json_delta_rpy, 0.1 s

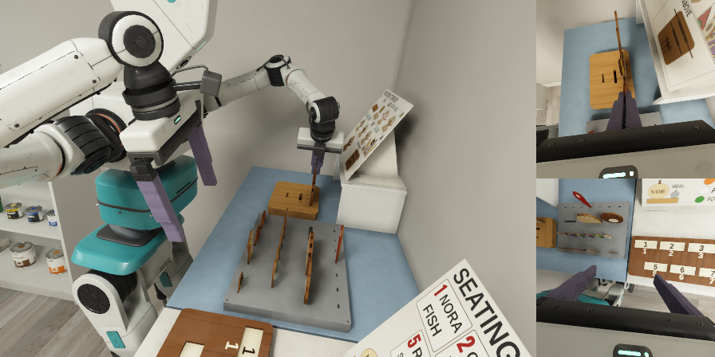R 314 -294 280, 17 25 -95, 3 -97 -25, 128. L 477 254 169, -4 54 -84, 100 7 0, 3. Base. Camera 529 -724 531, -19 90 -39, 97 24 7

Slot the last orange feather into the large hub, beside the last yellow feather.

{"left": {"position": {"x": 0.0, "y": 0.9, "z": -2.1}, "grip": 0.00}}
